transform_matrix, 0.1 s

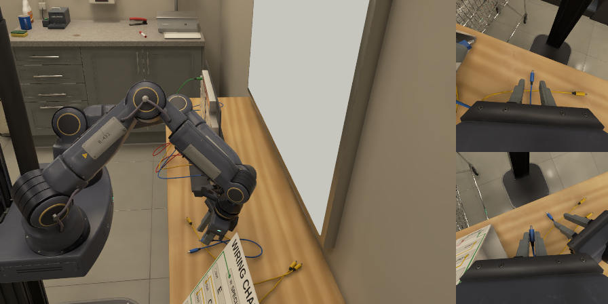R 464 -166 147, -34 19 -92, 31 95 9, 10. L 463 -59 74, -55 -17 -82, -30 95 0, 30. Base. Camera 368 -1028 950, 14 85 -51, 99 -14 4
right matrix: -0.889 0.309 -0.338 0.464 0.256 0.947 0.194 -0.166 0.380 0.086 -0.921 0.147; gripper: 0.010
left matrix: -0.784 -0.297 -0.546 0.463 -0.243 0.955 -0.171 -0.059 0.572 -0.002 -0.820 0.074; gripper: 0.030
base: 0.000 0.000 0.000

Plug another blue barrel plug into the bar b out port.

right gripper: 0.000
left matrix: -0.784 -0.297 -0.546 0.461 -0.242 0.955 -0.171 -0.060 0.572 -0.002 -0.820 0.070
